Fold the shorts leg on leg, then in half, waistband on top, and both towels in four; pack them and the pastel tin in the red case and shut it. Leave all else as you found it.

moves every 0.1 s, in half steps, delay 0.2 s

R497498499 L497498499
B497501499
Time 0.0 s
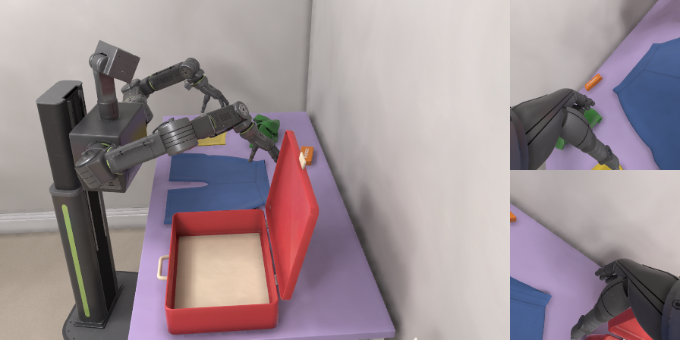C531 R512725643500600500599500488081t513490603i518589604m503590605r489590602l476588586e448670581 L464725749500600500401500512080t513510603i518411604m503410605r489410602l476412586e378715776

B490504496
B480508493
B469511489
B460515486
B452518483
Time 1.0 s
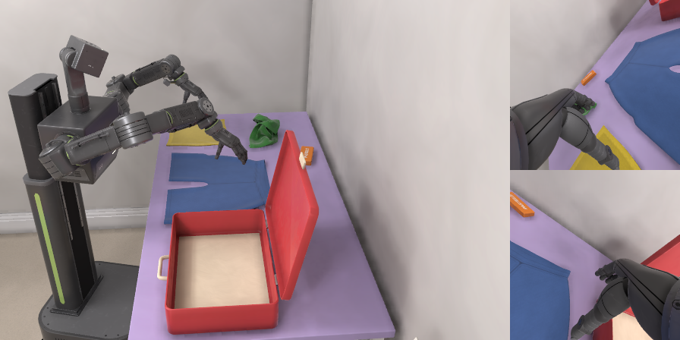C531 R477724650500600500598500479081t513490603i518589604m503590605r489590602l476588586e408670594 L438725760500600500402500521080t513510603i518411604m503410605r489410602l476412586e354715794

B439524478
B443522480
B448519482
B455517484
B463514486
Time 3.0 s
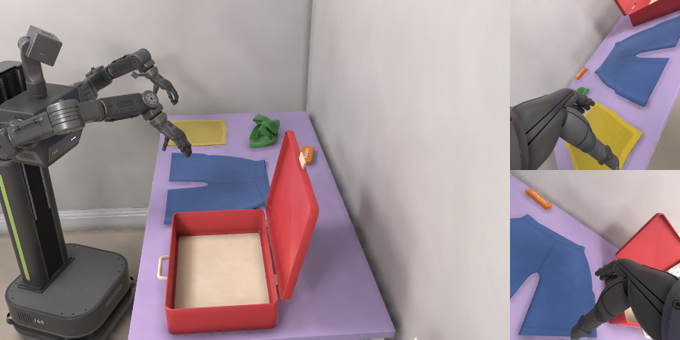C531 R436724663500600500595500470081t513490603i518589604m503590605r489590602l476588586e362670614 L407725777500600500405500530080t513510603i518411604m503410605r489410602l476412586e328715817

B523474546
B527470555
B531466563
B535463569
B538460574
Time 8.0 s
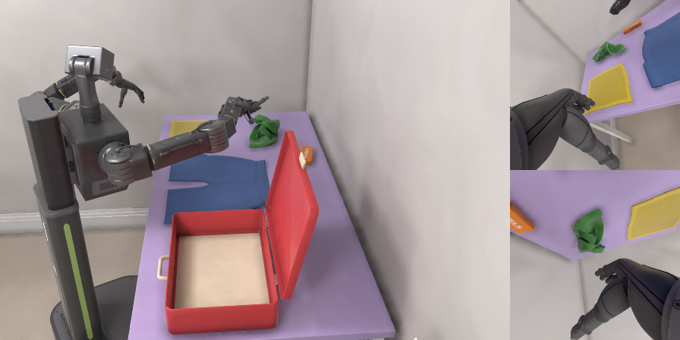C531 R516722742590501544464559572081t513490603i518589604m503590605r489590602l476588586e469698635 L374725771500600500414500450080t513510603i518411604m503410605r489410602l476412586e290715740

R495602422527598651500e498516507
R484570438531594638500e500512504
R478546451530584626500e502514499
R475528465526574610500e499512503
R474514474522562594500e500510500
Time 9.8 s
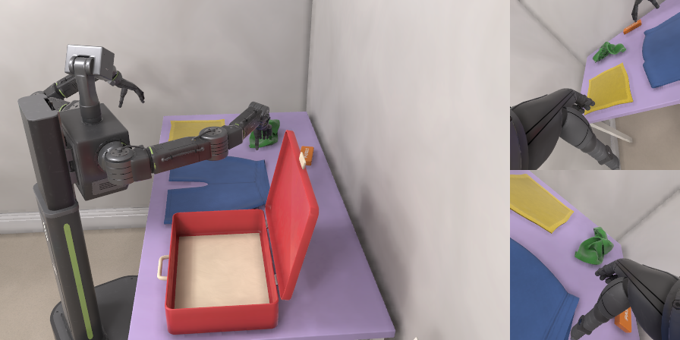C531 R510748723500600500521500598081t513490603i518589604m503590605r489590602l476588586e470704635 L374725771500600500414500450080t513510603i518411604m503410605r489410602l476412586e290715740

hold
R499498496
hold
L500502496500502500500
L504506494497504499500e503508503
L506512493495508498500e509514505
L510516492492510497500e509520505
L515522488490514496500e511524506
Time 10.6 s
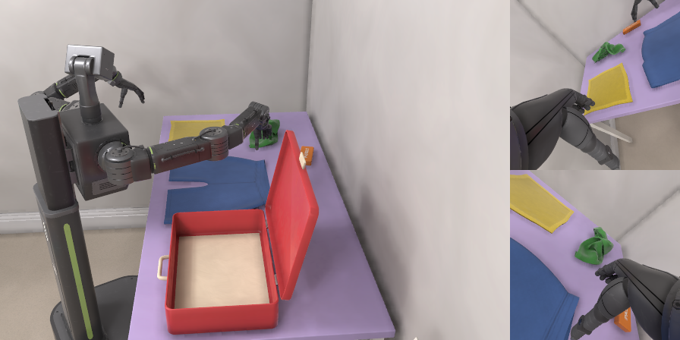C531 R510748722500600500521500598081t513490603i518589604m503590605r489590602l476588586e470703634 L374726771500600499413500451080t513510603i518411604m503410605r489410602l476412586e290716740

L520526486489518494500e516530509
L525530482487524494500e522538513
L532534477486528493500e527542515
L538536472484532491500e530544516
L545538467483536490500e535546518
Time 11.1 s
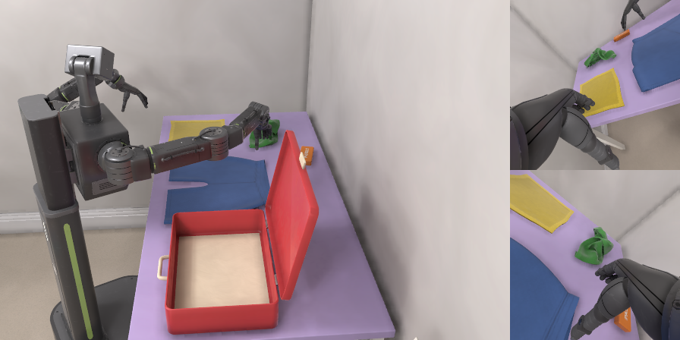C531 R510748722500600500521500598081t513490603i518589604m503590605r489590602l476588586e470703634 L378731769503600491408499462080t513510603i518411604m503410605r489410602l476412586e293723742

L554536462484542487500e543548522
L562536456485546484500e550548523
L569532451484550482500e558546527
L574528443486554482500e563542529
L578524437488558481500e571538532
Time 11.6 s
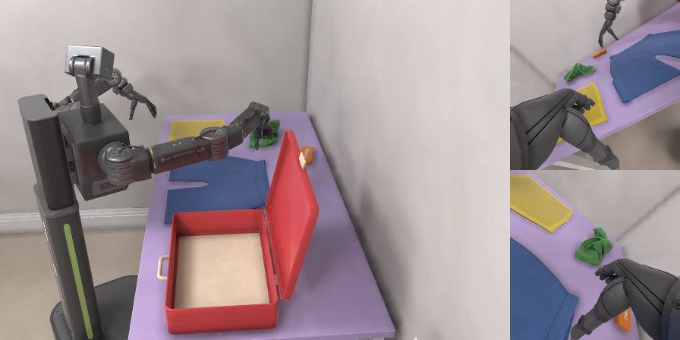C531 R510748722500600500521500598081t513490603i518589604m503590605r489590602l476588586e470703634 L389739761507597479401504488080t513510603i518411604m503410605r489410602l476412586e302732746

L582520431492560480500e578534534
L583516426494562479500e585526535
L581510423496564478500e588518536
L579506422498566479500e590506537
L574502421500566478500e592496537
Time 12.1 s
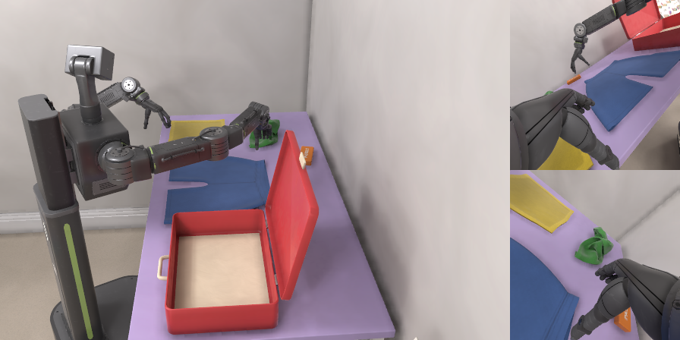C531 R510748722500600500521500598081t513490603i518589604m503590605r489590602l476588586e470703634 L405744748508595469406517529080t513510603i518411604m503410605r489410602l476412586e317738753

L568502422503564480500e592484537
L561502426506562483500e589474536
L553502432507560484500e587460534
R499498496 L546502441509558486500e581454530
L538504450513554489500e576444528
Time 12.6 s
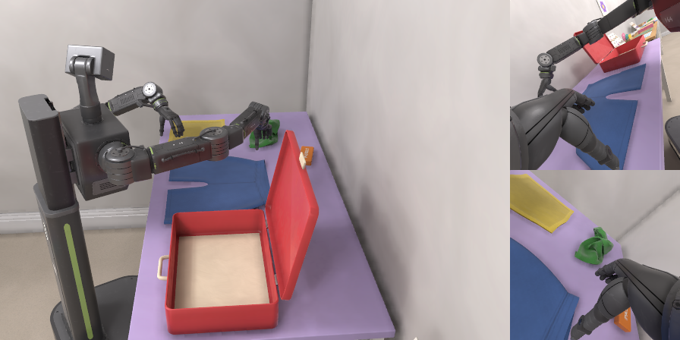C531 R510748722500600500521500598081t513490603i518589604m503590605r489590602l476588586e470703634 L419745733505594467431527567080t513510603i518411604m503410605r489410602l476412586e336735761

L529506460515548490500e568438525
L524508473516544492500e558430522
L516508487517538493500e552426518
L512508497517534495500e545422515
L506508510518530497500e532426511
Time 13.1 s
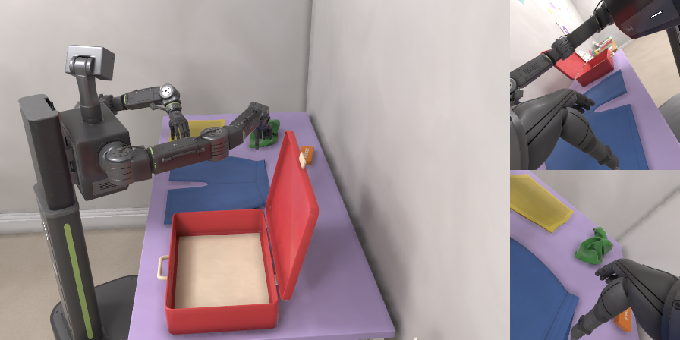C531 R510748722500600500521500598081t513490603i518589604m503590605r489590602l476588586e470703634 L427747725501597474462524589080t513510603i518411604m503410605r489410602l476412586e349722766

L503508518516524498500e529422508
L498506529516520498500e519426505
Re496502506 L497504536516516498500e514430503
L492500540517512500500e508436499
L491498542514510499500e504442499
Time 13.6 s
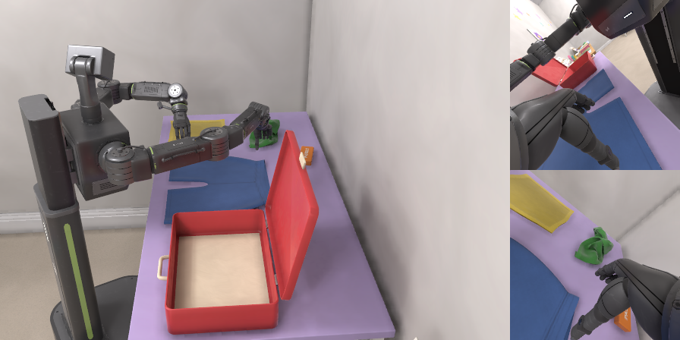C531 R510748722500600500521500598081t513490603i518589604m503590605r489590602l476588586e470703634 L428749728499599486480514597080t513510603i518411604m503410605r489410602l476412586e353707768

L491496542514506499500e501448497
L490496540513504499500e499450496
L489496537511502500500e500456496
L489494532510502498500e500462496
L491494527508502499500e499474496
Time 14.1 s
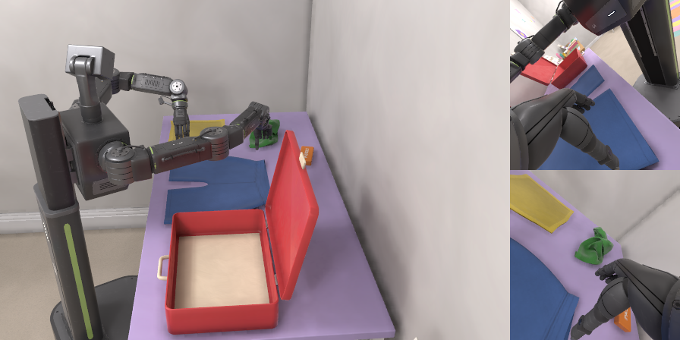C531 R510748722500600500521500598081t513490603i518589604m503590605r489590602l476588586e470703634 L426749737499600495486505599080t513510603i518411604m503410605r489410602l476412586e353696767

L493494520e497480497
L494496513504500500500e501486497
hold
hold
L499498498
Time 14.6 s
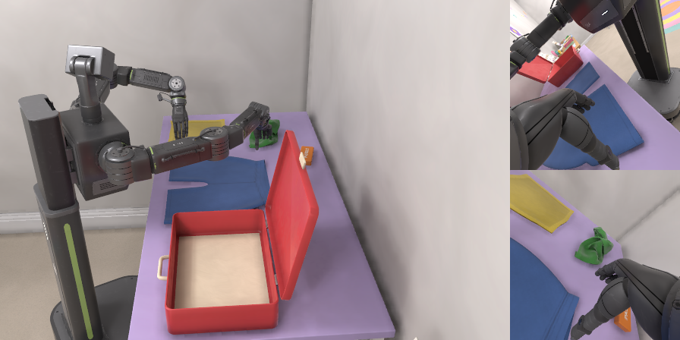C531 R510748722500600500521500598081t513490603i518589604m503590605r489590602l476588586e470703634 L425748743500600499487501599080t513510603i518411604m503410605r489410602l476412586e352692767

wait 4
L499498496
L498496494
hold
hold
hold
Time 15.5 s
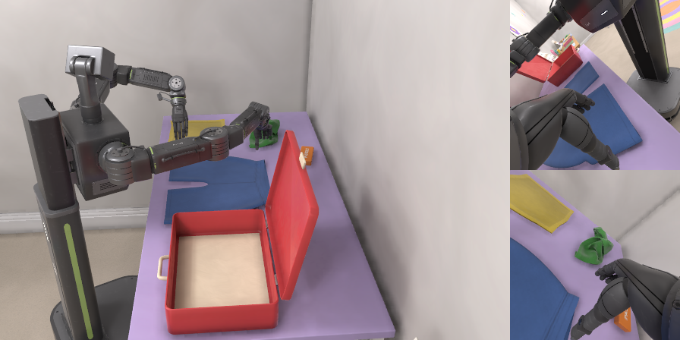C531 R510748722500600500521500598081t513490603i518589604m503590605r489590602l476588586e470703634 L425748743500600500487500599080t513510603i518411604m503410605r489410602l476412586e352692767

R499506496t500501500i500499500m500499500r500499500l500499500 L499506498t500499500i500501500m500501500r500501500l500501500
R497514497t500502501i500498501m500497500r500497500l500498501 L499514496t500498501i500502501m500503500r500503500l500502501
R497522497500498500500t500509502i500495501m500495500r500498500 L499524496t500491502i500505501m500505500
R497530497t500503501i500497501m500498500r500498500 L499532496t500497501i500503501m500502500r500502500
R496536495501496502500m500498500r500498500l500498501 L497538497m500502500r500502500l500502501
R496542495501494502500t500501500i500498500m500497500r500498500l501500500 L496544495t500499500i500502500m500503500r500503500l501500500
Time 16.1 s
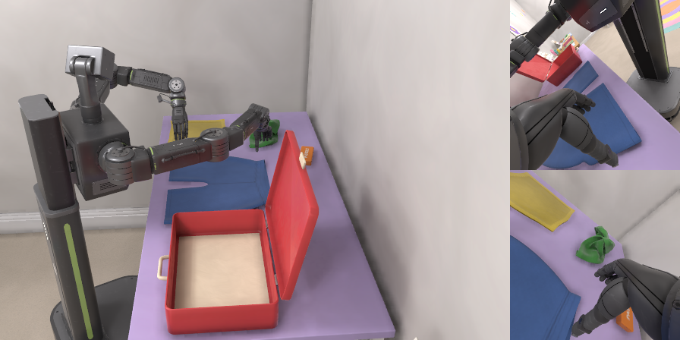C531 R510751722500600500521500598077t513495605i518585605m503586605r490587602l476586587e470705634 L425751742500600500487500599077t513505605i518415605m503414605r490413602l476414587e352693767

R496546495t500505501i500497501m500499500r500496500l500497502 L498548494t500495501i500503501m500501500r500504500l500503502
R497548497502494499500t500515502i500493501m500497500r500495500l500496502 L498548494t500485502i500507501m500503500r500505500l500504502e513514501
R497550497502494499500t500502499i500497499m500496500l500499500 L498550494t500498499i500503499m500503500l500501500e509512501
R497548497500494500500t500506500i500497500m500497500r500496500l500497501 L496548495t500494500i500503500m500503500r500503500l500503501e509512501
R496544495500496500500t500494498i500503499m500498500r500498500l500498501 L496546495t500507498i500497499m500502500r500502500l500502501
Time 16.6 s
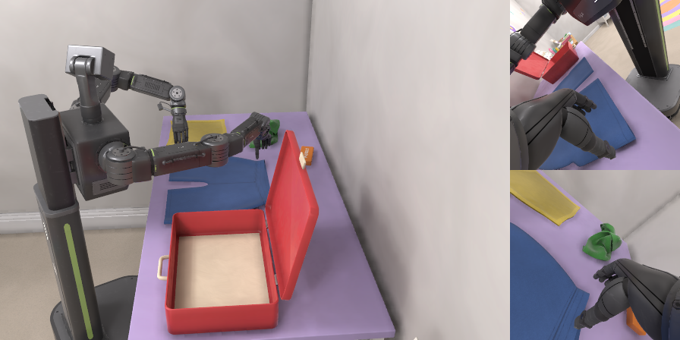C531 R509760722500600500517500599064t513504606i518578606m503582605r490581602l477582589e470711635 L424761742500600500487500599063t513496606i518422606m503418605r490419602l477418589e353696767

R494538496500496500500t500498499i500500499r500498500l500497502 L498540494t500502499i500500499r500502500l500503502
R496532495t500507500i500495500m500497500 L498534494t500492500i500505500m500503500
R496526495500496500500t500501500i500499500m500498500r500499500 L499526496t500499500i500501500r500501500
Rt500498500i500499500m500498500 Li500501500
Ri500501500 Li500499500
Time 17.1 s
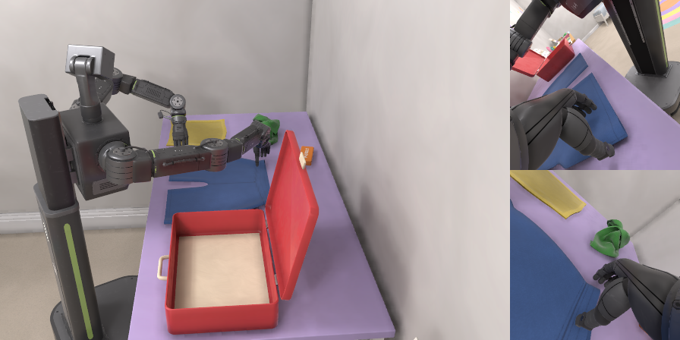C531 R509768722499600500514500599060t513505605i518577606m503578605r490579602l477580590e468715636 L424769742500600500487500599059t513495605i518423606m504422605r490421602l477420590e355699767

R499500496
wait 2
L499500496
R497502499
R497504497 L499502496
R497506497 L499504498
R499506496 L499506498
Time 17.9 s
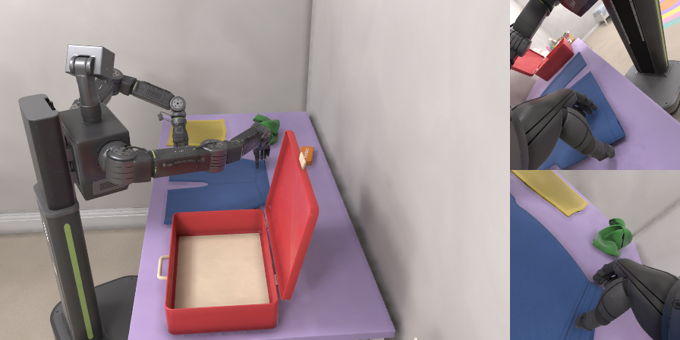C531 R509770722499600500513500599064t513501605i518578606m504578605r490578602l477579590e468716637 L424770741500600500487500599063t513498605i518422606m504422605r490422602l477421590e355700767

R499506496 L499506498
R499506496 L499506498
R499506496 L499504498
R499506496 L499504498
R499506496 L499504498
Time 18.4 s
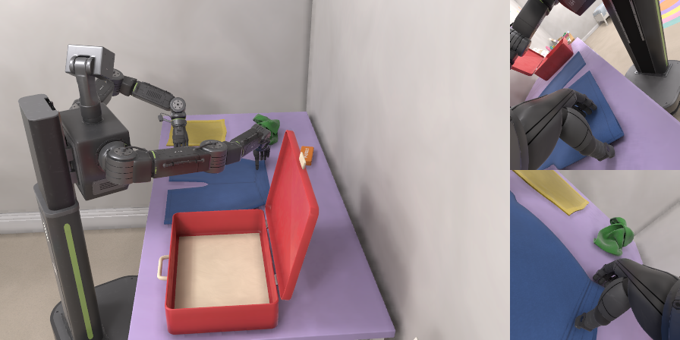C531 R509771722499600500513500599064t513501605i518578606m504578605r490578602l477579590e467717637 L424772742500600500487500599063t513498605i518422606m504422605r490422602l477421590e355700767

R499506496 L499504498
hold
hold
hold
hold
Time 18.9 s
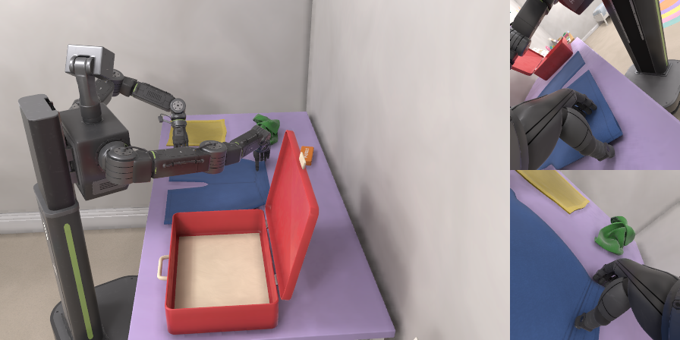C531 R509772722499600500513500599064t513501605i518578606m504578605r490578602l477579590e467718638 L424772742500600500487500599063t513498605i518422606m503422605r490422602l477421590e355701767

R499502496 L499502498
R499504496
hold
Rt500501500r500496500l500497501 L499502496t500499500m500501500r500504500l500503501
R497504493t500515500i500493500m500496500r500494500l500495502 L500504494t500491500i500504500m500503500r500506500l500505502
R496504491t501530497i500485500m500492499 L501502491t500499500i500501500r500502500l500501500
R498504490t503541492i500479499m500488499r500496500l500497501 L501502491t500498500i500504500m500504501r500501500l500501500
R498506490t503538489i500480497m500487498r500494500l500494500 L501502491t501487499i500507500m500505500r500504500l500504500
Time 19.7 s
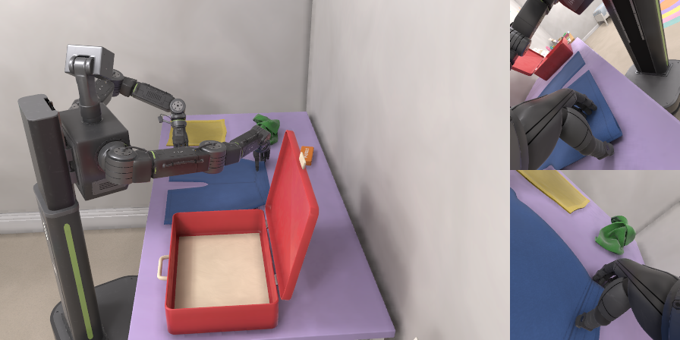C531 R509772721500600499513501599051t512509605i518571606m504574605r490574602l476575592e467718637 L424773741500600500487500599057t513494605i517424606m503424605r490426602l477424591e356701767

R499504492t502522492i500484496m500485498r500489500l500489500 L501504491t502471495i500514499m500508499r500504500l500502500
R496500491t500506497i500492497m500490499r500491500l500492499 L501504491t503461489i500521498m500512499r500505500l500502499
R497498488t499490504i500502500m500500501r500498500l500499500 L501504491i500521496m500514498r500508500l500506499
R497498488t498478507i500508502m500506502r500501500l500502500 L499502492t501488496i500516497m500512499r500512500l500510499
R498498490t498474506i500511502m500508502r500503500l500503500 L498502490t499504503i500507499m500507500r500512500l499511499
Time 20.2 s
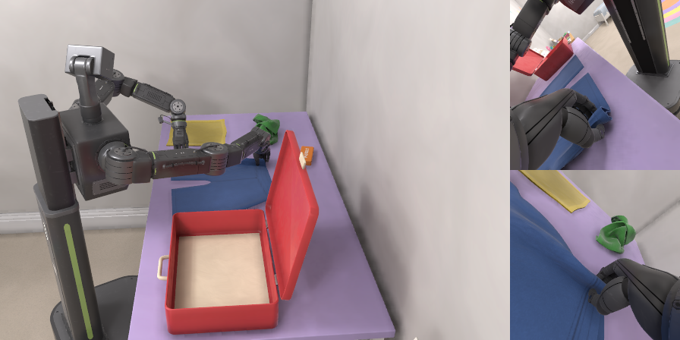C531 R508773720499600500513500599005t515539598i518555604m504558603r490563602l477565592e469718634 L424773739500600499487501599005t515458597i517442604m503438603r490432602l477432592e356701767

R496500491i500507501m500503501r500499500l500499500 L498502490t499508504i500504500m500502501l499506500
R497502488t499483502r500499500 L500502489t499514505i500498501m500498501r499500500l500499500
R497504488t499496501i500499500r500498500 L500502489t499518505i500494501m500496501r500497500l500496500
R497504488t500509499i500495499m500498499r500494500l500494500 L500502489t499517504i500492502m500495502r500496500l500496500
R497506488t501522495i499489498m500495499 L500502489t499508502i500495502m500498502r501500500l500501500
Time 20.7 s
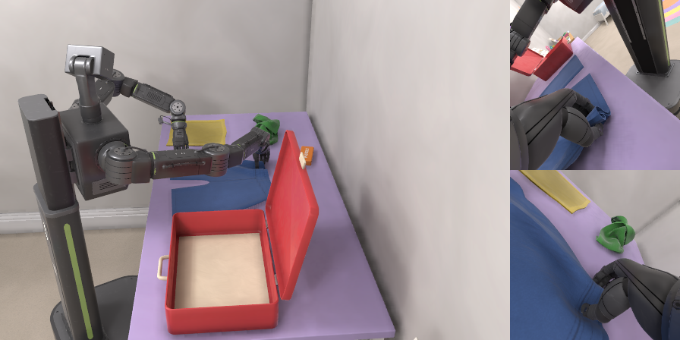C531 R508772719500600500513500599034t513517604i518564605m503563605r490564602l476565592e470718632 L424773738500600500487500599013t514471602i517446604m503444604r489442602l477439592e356701767

R497504488t503533488i499483496m500492498 L500502489i500496502r500501500l500502500
R498504490t504531485i499484495m500491497r500498500l500498500 L500504489i500498501r500504500l500505500
R498502490t503520490i500487496m500492498r500496500l500496500 L500504489t501486497i500504499m500501500r500506500l500506500
R498502490i500486496m500493499r500496500 L500504489t503473491i500510497m500505499
R498502490t503517490i500485495r500496500l501496500 L500502489t504465483i500516494m500508497r500504500
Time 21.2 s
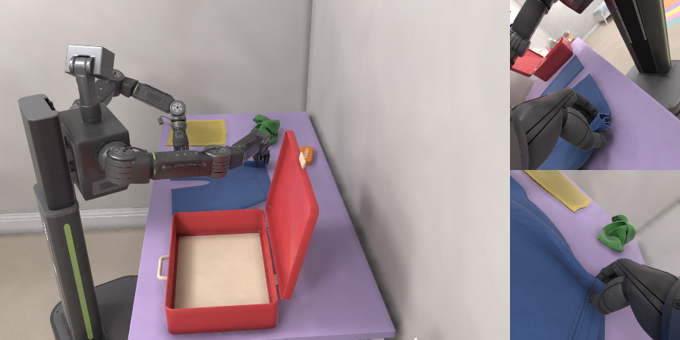C531 R508773717499600500513500599001t514541599i517554603m503556603r490557602l476559592e471718630 L424773737500600500487500599018t513477604i517446604m503445604r490444602l476443592e356701767

R497504488t503518489i500483494m500492498r500496500l501496500 L500502489t503475486i500514495m500507498r500503500l500503500
R497504488t503519489i499482494m500491498 L500502489t503480489i499515494m500506498r500503500l500503500
R497504488r500498500l500498500 L500504489r500503500l500503500
R497506488t502520488i499481493m501491497r500498500l500498500 L500504489t504482489i499517493m501507498r500503500l501503500
R500506489r500498500l500498500 Lt504481489r500503500
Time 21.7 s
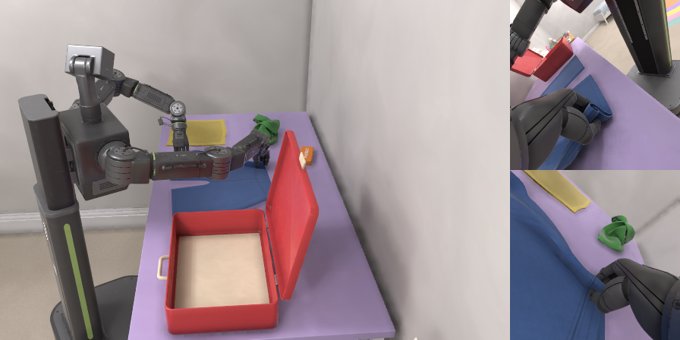C531 R508773716499600501513499599000t514541600i517554605m503554605r490551602l477553592e472718627 L425773735500600500487500599000t513459599i517449604m503449603r490450602l476448592e357701767

Rt503521487i500480492m501491496 Li499518493l500502500
Lt503480488m500508497r500502500l500502500
Li497518493
L499504496
Lt503479487i496519492m500508497r500501500l500501500
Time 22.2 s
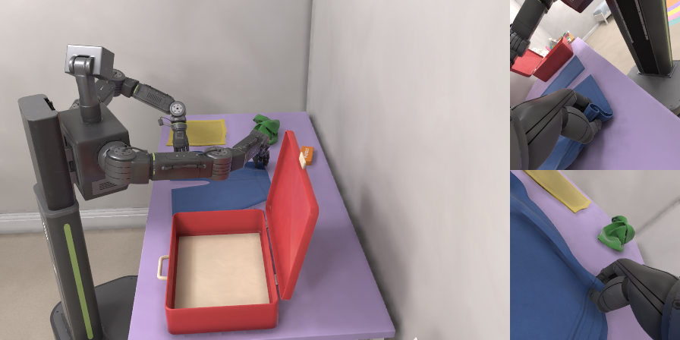C531 R507773715499600501513499599000t514541600i516554605m503554605r490550602l477551592e472718627 L425773734500600500487500599000t514459599i520450605m504451604r490453602l477451592e357701767

Ll500501500
Rl500499500 Lm500509496r500502500l500502500
Lt503479487i492516493
hold
L499502498
Lt503479487m502509496r500501500l500501500
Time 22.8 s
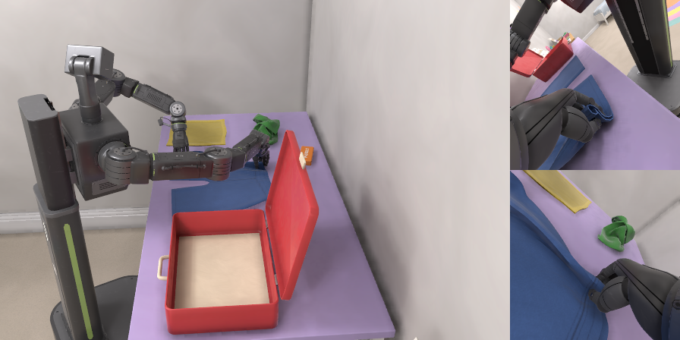C531 R507773715499600501513499599000t514541600i516554605m503554605r490550602l477550592e472718627 L425773734500600500487500599000t514457599i525453604m502451604r490455602l477454592e357701767

hold
Lm501510496
hold
R500504496 L499500496502502499500
R500500496499502498500 L499488496504502499500
R500496494501502497500 L500476494506500500500t503479486r500501500
R500490494503502497500r500499500 L500462494506500500500i491517492
R499484492506502498500 L500452489507500502500l500501500
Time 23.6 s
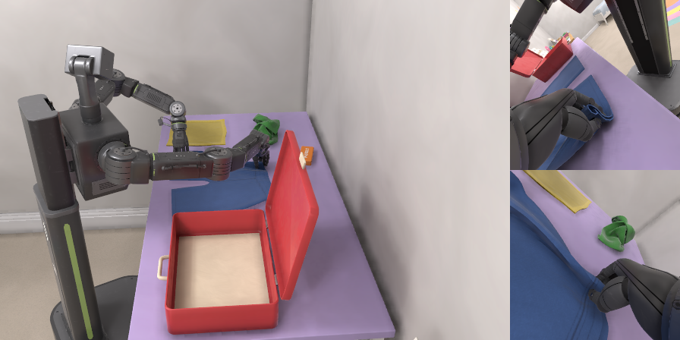C531 R507773715500600501514499599000t514541600i516554605m503554605r490550602l477550592e473718626 L425772734500600501487499599000t515456599i525452605m503452605r490456602l477455592e357700767

R499480492508502499500 L499448486509500501500
R500478489510502498500 L500444483509498501500i493518492
R499478487510502498500 L501442476509498501500
R500476485510502498500 L502438471510498503500i495520491e510464494
R500476483510502498500 L503436464512500502500m501510496e516460492
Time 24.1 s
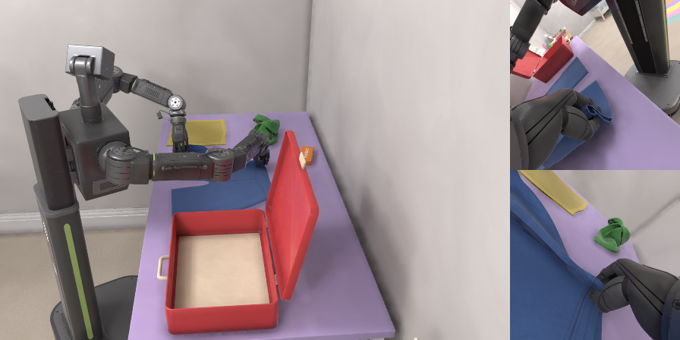C531 R508770714501600505515495599000t514541600i516554605m503554605r490549602l477550592e474717621 L425762732500600506487494599000t512455599i519450605m503452605r490456603l477455592e355695767

R501474480511502500500 L505434457512498502500r500501499e517454489
R500474478513502499500 L504436449512498502500i498522490
R501474476513502499500 L505436442512498502500t505480487m502510495
R502476473512502497500 L505438436512498502500r500501500
R503476469512502497500m500490496 L506442429513498501500l500501500
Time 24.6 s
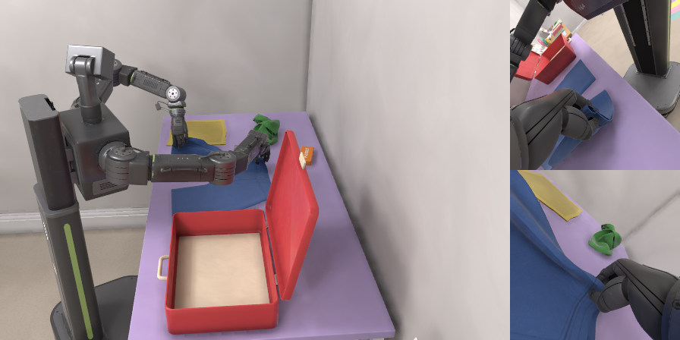C531 R508765711502599513516487598000t514542600i516554605m503554605r490549602l477550592e476716613 L426750725498599514486486598000t512455599i518450606m502452605r490456602l477456592e358687765

R502478467512502497500 L508446422513498501500
R503478464514504497500 L508450417514498503500e554444468
R502482462514504497500 L510456412512498504500i498523489e560442461
R502484462514504499500 L509462408512498502500r500501500e564444455
R502486461513502499500 L510470406512498502500e566446450
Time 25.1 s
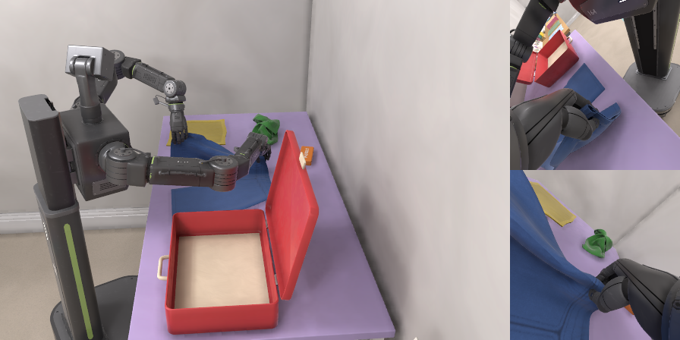C531 R509761705505598521518478596000t514542600i516554605m503554605r490549602l477550592e477715603 L428738710497597523485476596000t512454599i518450606m503452605r490457602l476456592e367676760

R502488461513502499500 L509476404513500501500m501511495e568446443
R503490460512502497500 L507484405513500501500t505480487e568452439
R503492460512502497500 L508490406512498502500e567456435
R502494462512502497500 L508496411512498502500
R501498465512502497500 L509502415512498502500r500502500
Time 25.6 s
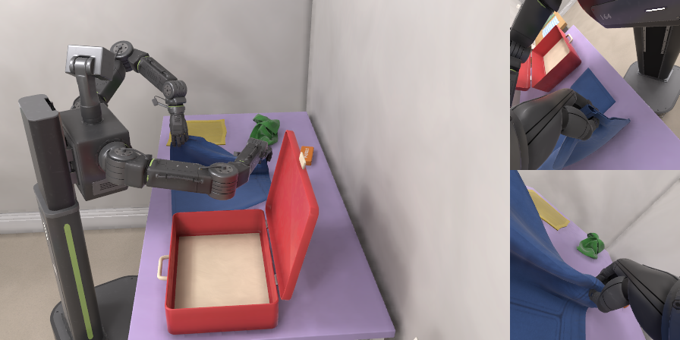C531 R510758698506595530519470593000t514542600i516554605m503554605r490549602l477550592e477716593 L430733692495594533484467593000t512454599i519450606m502452605r489457603l476456592e381665748

R502500467510502498500 L509508419509498501500
R503500469509502496500 L508512424509498501500
R502502471509502496500 L506516429509498501500r500501499e551482433
R500502474509502496500 L505518436509500501500e546484432
R499504477508502499500 L505518442509500501500
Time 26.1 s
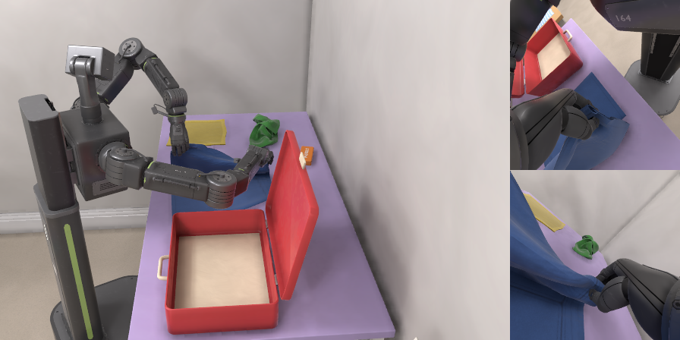C531 R511758691508593537520462590000t514542600i516554605m503554605r490549602l477550592e475718585 L432734675493592540484460590000t512454599i519450606m502452606r489458603l476456592e393660734

R500506478508502499500 L504520449
R500506483 L503520454506498500500
R499504487506502498500 L501518463
R499500492
L498504490
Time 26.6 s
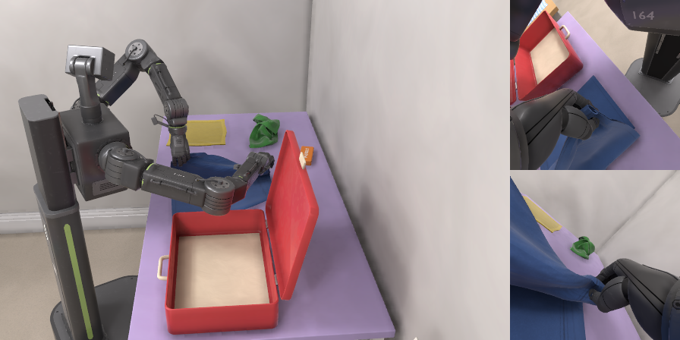C531 R512759687510590542521457588000t514542600i516554605m503554605r490549602l477550592e474720580 L434738664492589545484455588000t512454599i519450606m502452606r489458602l476456592e400658722

hold
hold
hold
hold
hold
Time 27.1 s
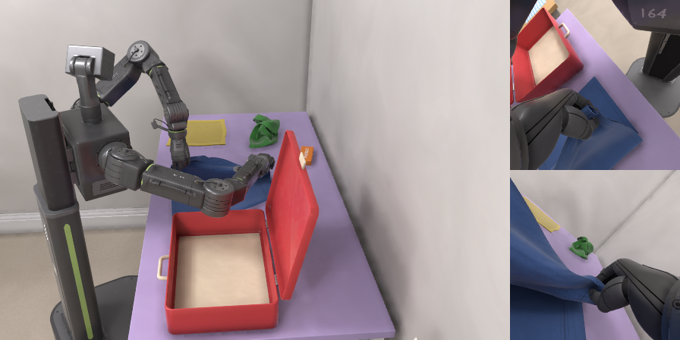C531 R512759686511590543521456587000t514542600i516555605m503554605r490549602l477550592e474720579 L434739662492589545483454587000t512454599i519450606m502452606r489458602l476456592e401658721

R496498501 L496498501
R495498504 L495498504
hold
R495498504
R496498501500500500500
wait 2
R497500499 L497504493
R498502494 L500508483502500499500
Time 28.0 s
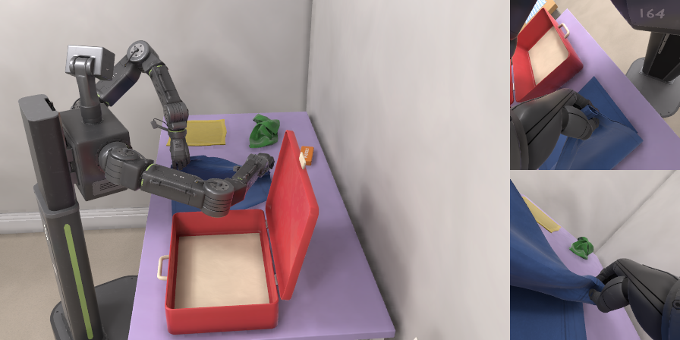C531 R512759686511590543521456587000t514542600i516555605m503554605r490549602l477550592e474720580 L433739662492589545483454587000t512454599i519450606m502452606r489458602l476456592e401658721

R499502492 L502514471
R499504487500502500500 L502518462
R499506486e499494492 L503524458
R500508485e499496492 L501530454500500500500e537530468
R500508485500502500500e497498493 L503536454501498502500e543544472
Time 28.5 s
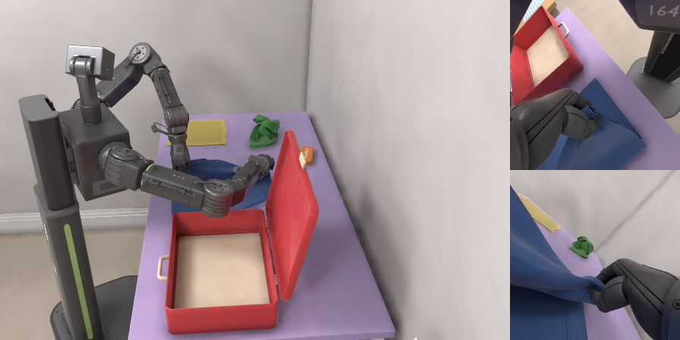C531 R512760684511590543521456587000t514542600i516554605m503554605r490549602l477550592e473720578 L434742657492588546483453587000t512454599i519450606m502452606r489458602l476456592e405659716

R500512485498502501500e497504493 L503542454e546554475
R499514486 L505546457e545560478
R499514487500502500500 L502550461e540560482
R497516488500502500500 L501554465497498499500e538566487
R498516490 L500556468e535570490
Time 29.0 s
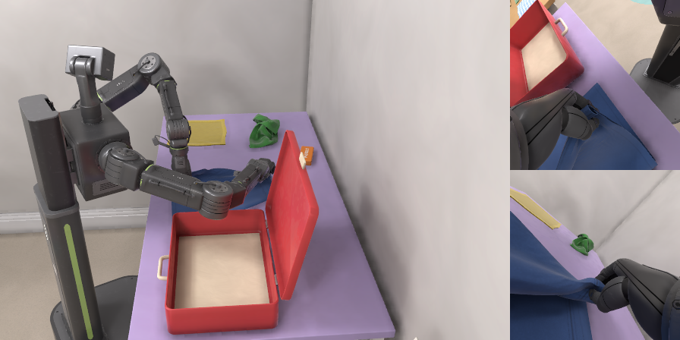C531 R512763681511590542522456587000t514542600i516554605m503554605r490549602l477550592e473720576 L436750648490588546483453586000t512454599i519450606m502452606r489458602l476456592e413669711

R498518490500502500500 L502558471497498497500e532572494
R499516492 L501556476497498497500e528572495
R498516494500502500500 L500554483e523572504
R498514494 L499550487497500499500e519572505
R497512497 L498542490497500499500e514562507
